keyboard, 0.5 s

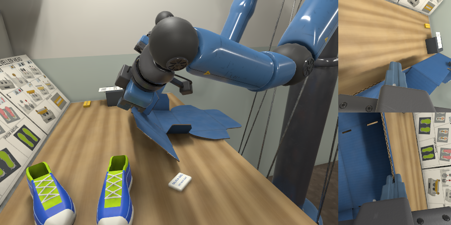R -116 113 702, -47 74 -49, -76 -62 -20, 3. L -111 145 452, -52 60 60, 17 -62 77, 0. Base. Camera 322, -1 35 93, 100 3 0

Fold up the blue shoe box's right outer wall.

R> x3 L> d46 f31 s3 i1 l3
